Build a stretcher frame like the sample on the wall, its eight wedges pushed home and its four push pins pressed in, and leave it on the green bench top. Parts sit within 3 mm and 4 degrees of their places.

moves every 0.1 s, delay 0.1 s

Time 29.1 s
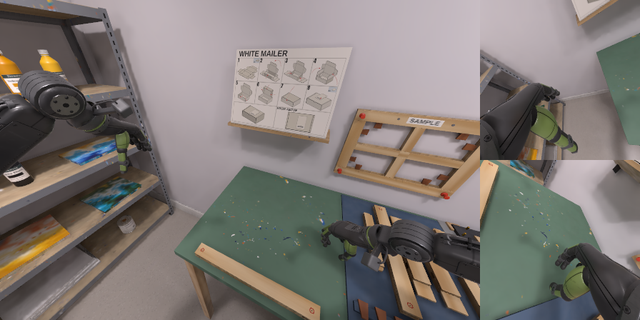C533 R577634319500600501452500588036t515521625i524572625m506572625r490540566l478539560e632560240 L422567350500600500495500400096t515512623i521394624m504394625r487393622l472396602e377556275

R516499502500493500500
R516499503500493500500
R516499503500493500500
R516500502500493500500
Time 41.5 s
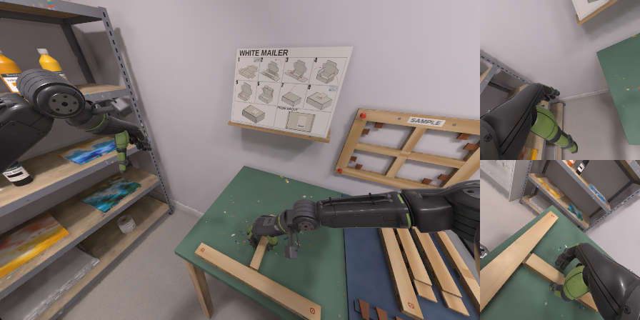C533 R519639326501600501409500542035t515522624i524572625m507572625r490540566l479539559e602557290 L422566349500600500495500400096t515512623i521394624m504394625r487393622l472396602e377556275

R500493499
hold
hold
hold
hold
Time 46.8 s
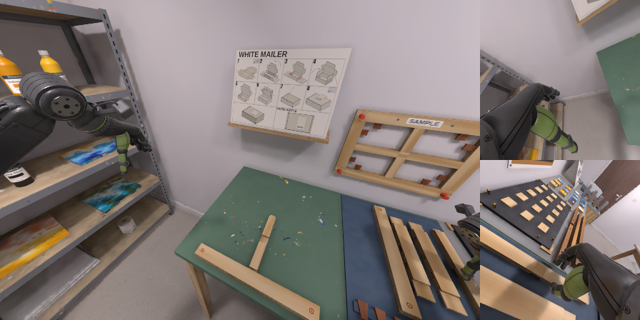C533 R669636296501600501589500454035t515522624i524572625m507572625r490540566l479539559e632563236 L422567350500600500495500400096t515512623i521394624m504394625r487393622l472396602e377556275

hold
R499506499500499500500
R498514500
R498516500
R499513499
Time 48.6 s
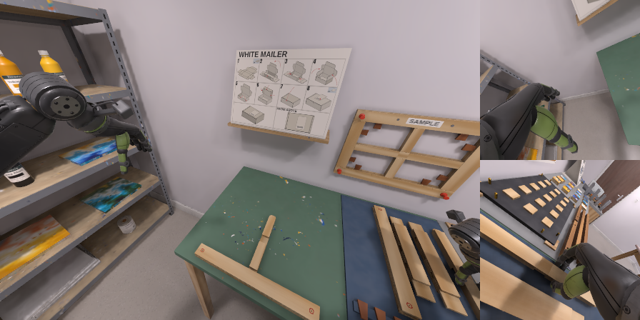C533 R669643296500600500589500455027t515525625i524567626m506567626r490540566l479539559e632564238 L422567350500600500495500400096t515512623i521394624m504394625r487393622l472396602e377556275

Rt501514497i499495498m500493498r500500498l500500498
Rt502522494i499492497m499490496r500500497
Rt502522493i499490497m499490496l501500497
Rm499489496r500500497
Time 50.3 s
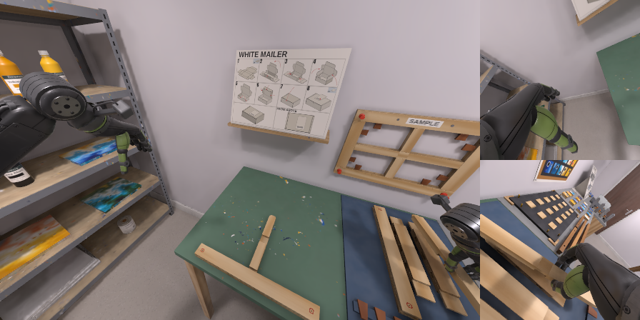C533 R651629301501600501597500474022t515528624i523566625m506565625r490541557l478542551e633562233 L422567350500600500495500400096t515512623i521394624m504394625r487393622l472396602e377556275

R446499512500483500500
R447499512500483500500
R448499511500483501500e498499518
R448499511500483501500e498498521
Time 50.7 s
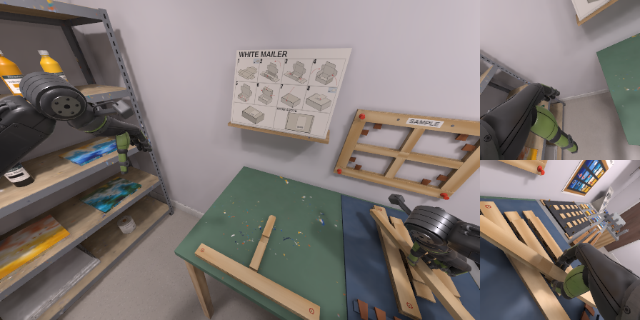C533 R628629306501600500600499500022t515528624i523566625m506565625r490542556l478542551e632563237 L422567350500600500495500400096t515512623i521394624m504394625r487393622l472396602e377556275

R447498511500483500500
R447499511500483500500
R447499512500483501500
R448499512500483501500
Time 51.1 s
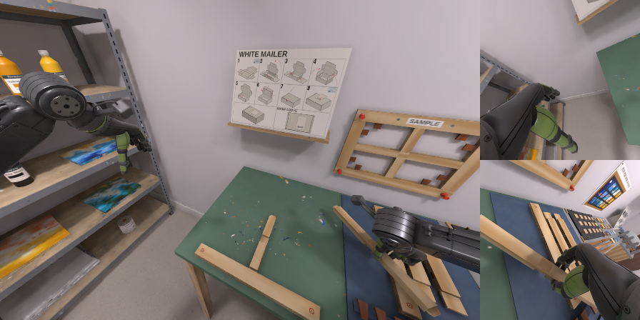C533 R606629312501600500597499525022t515528624i523566625m506565625r490542556l478542551e630563248 L422567350500600500495500400096t515512623i521394624m504394625r487393622l472396602e377556275

R448499512500483500500e486501536
R448499511500483500500e484499537
R448499511500483501500t501520494r500501499e481502536
R448499511500483501500e479504535
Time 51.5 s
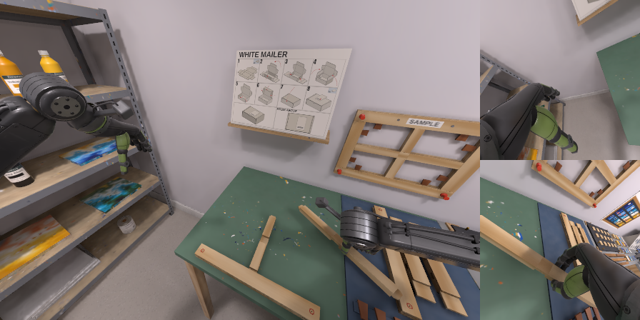C533 R583629317501600500587499549022t515528624i523566625m506565625r490542556l478542551e624563263 L422567350500600500495500400096t515512623i521394624m504394625r487393622l472396602e377556274

R447499511501483501500e475502536
R448499511501483500500e473502535
R449499512500483500500e471502533
R448499512500482501500e468500531
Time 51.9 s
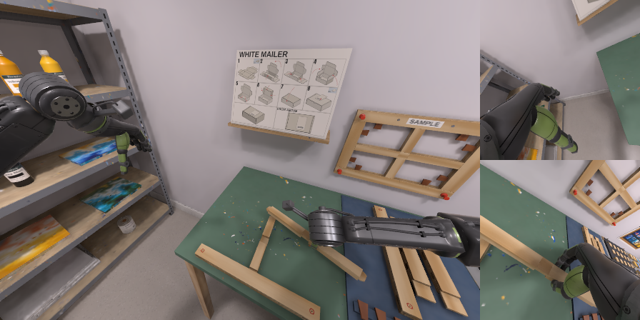C533 R560629323501600501571498570022t514528624i523566625m506565625r490543556l478542551e614565279 L422567350500600500495500400096t515512623i521394624m504394625r487393622l472396602e377556274

R448499512501483501500
R450499511501483501500
R454502510500484500500
R468510506500489500500
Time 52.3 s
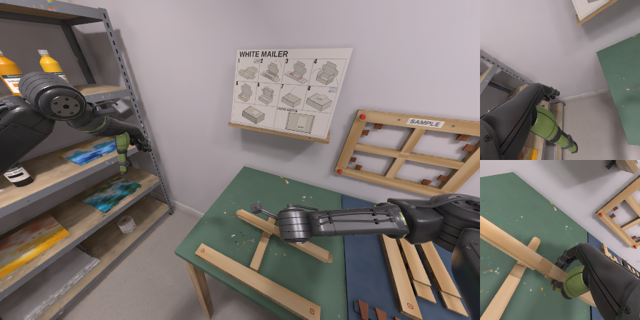C533 R538629328501600501551499586022t514528624i523566625m506565625r490543556l478542551e600566291 L422567349500600500495500400096t515512623i521394624m504394625r487393622l472396602e377556274

R483517503501495501500e485508508
R495519500501498501500
R500516499
R502509499
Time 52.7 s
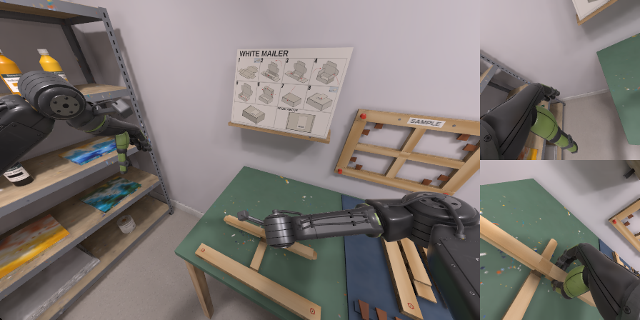C533 R531636330501600501544498590022t514528624i523566625m506565625r490543556l478542551e593569296 L422567349500600500495500400096t515512623i521394624m504394625r487393622l472396602e377556274

hold
R501499499
hold
hold
hold
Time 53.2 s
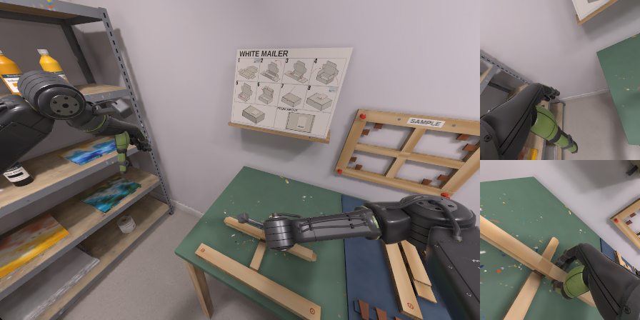C533 R531638330501600502544498590022t514528624i523566625m506565625r490543556l478542551e592570296 L422567349500600500495500400096t515512623i521394624m504394625r487393622l472396602e377556274

hold
hold
hold
R502499499
R503499499
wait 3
R500500500500500501500
R500501500500499502500
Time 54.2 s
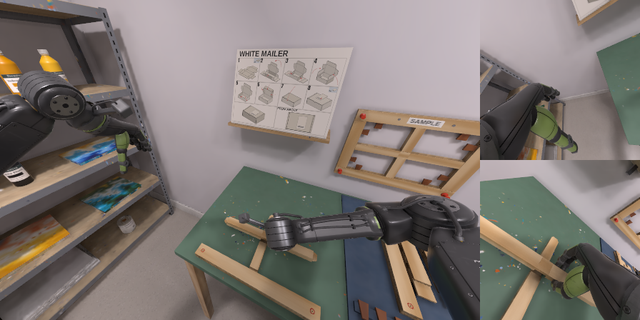C533 R531638330501600502544498590022t514528624i523566625m506565625r490543556l478542551e593570295 L422567349500600500495500400096t515512623i521394624m504394625r487393622l472396602e377556274

R500502500501499503500
hold
R500500499
hold
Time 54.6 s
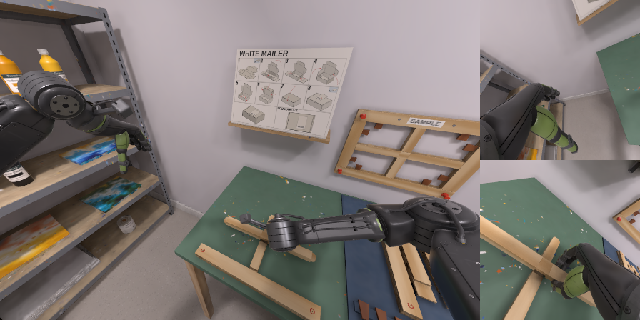C533 R531639330498600502543499590022t514528624i523566625m506565625r490543556l478542551e594571295 L422567349500600500495500400096t515512623i521394624m504394625r487393622l472396602e377556274

Rt500520494i500490497
R501499499
hold
hold
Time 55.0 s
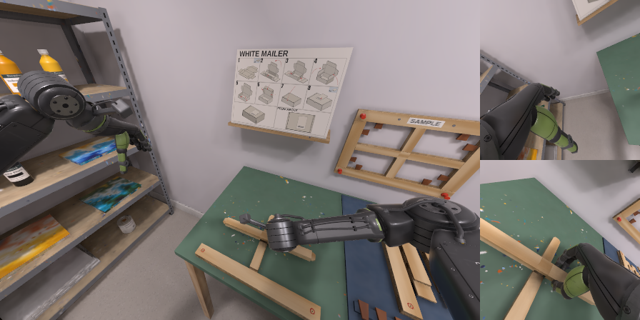C533 R531639330498600502543499590022t513528624i524565625m506565625r490543556l478542551e594571295 L422567349500600500495500400096t515512623i521394624m504394625r487393622l472396602e377556274

R501499499501500502500
R502500499501500504500
R503501499501500504500
R502502499
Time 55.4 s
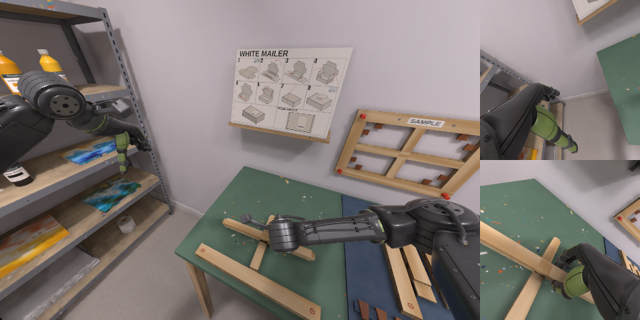C533 R531639330495600503543499590022t513528624i524565625m506565625r490543556l478542551e595572294 L422567349500600500495500400096t515512623i521394624m504394625r487393622l472396602e377556274

R500503499t503521494
R500504499
R501504499
R501504499
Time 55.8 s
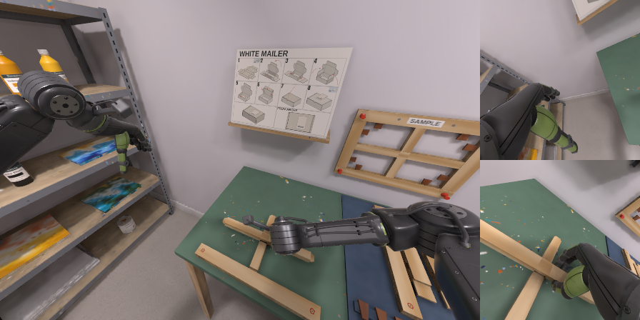C533 R531641330494600504543500590022t514528624i524565625m506565625r490543556l478542551e596573293 L422567349500600500495500400096t515512623i521394624m504394625r487393622l472396602e377556274

R501504499501500500500
R501504500
R501499499
hold
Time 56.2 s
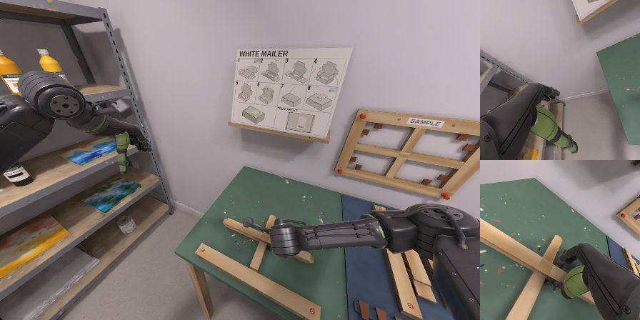C533 R531643331494600505543499590022t514528624i524565625m506565625r490543556l478542551e596574293 L422567349500600500495500400096t515512623i521394624m504394625r487393622l472396602e377556275

hold
hold
hold
hold
hold
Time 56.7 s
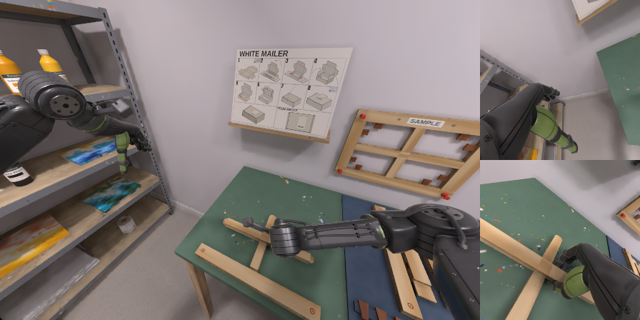C533 R531643331494600504543499590022t514528624i524565625m506565625r490543556l478542551e596574293 L422567349500600500495500400096t515512623i521394624m504394625r487393622l472396602e377556274

R501500499
R500500499
hold
R499500499t504521494i498491498
hold
R499500498
hold
R501501499
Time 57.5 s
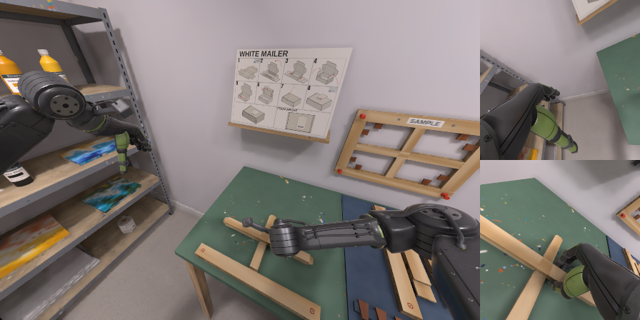C533 R531643331494600504543499590022t515528624i524565625m506565625r490543556l478542551e595574293 L422567350500600500495500400096t515512623i521394624m504394625r487393622l472396602e377556275

R502501500499500500500
hold
R503501500
hold
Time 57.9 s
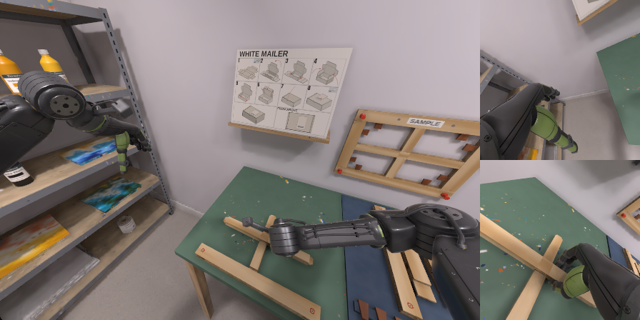C533 R531643331494600504543499590022t515528624i523565625m506565625r490543556l478542551e596574294 L422567350500600500495500400096t515512623i521394624m504394625r487393622l472396602e377556275

R503501500
R503501500
hold
R502501499
R501501499
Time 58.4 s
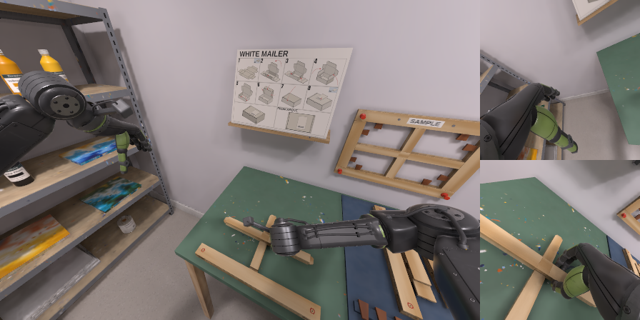C533 R531643331494600504543499590022t515527624i524565625m506565625r490543556l478542551e596574293 L422567350500600500495500400096t515512623i521394624m504394625r487393622l472396602e377556275

R500501499
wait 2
Rt502521493i499490497m500490496
R501503499
R501505499
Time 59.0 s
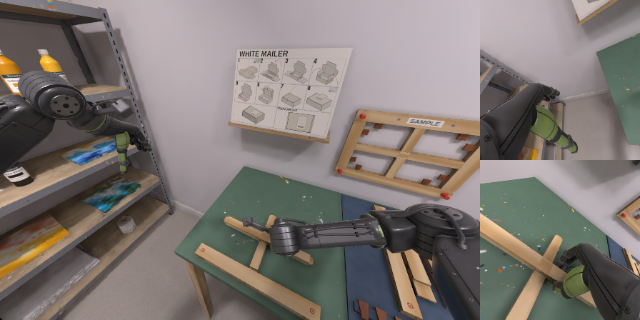C533 R531643331494600504543499590022t515527624i524565625m506565625r490543556l478542551e596574293 L422567350500600500495500400096t515512623i521394624m504394625r487393622l472396602e377556275

R501499499
hold
hold
hold
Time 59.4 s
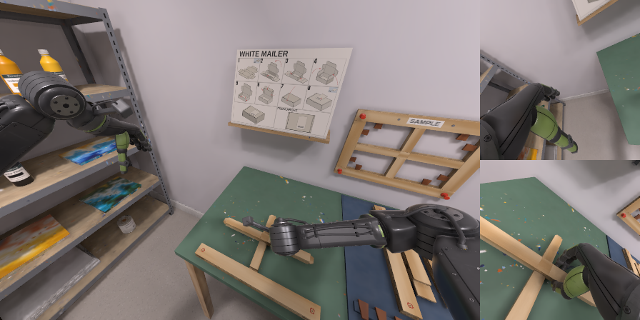C533 R531643331494600503543500590022t515527624i524565625m506565625r490543556l478542551e596574293 L422567350500600500495500400096t515512623i521394624m504394625r487393622l472396602e377556275

hold
hold
R501498498
R501496498
hold
